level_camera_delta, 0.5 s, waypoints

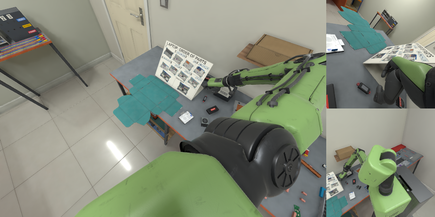R 325 612 512, 8 98 17, -86 -2 51, 15, tips 17 26 107, 17 67 108, 6 44 75, -10 40 66. Base. Camera 707, 0 86 52, 100 0 0

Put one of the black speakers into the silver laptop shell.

R500593500499498501501t500500500i500499500m500500500r500500500 B500500500
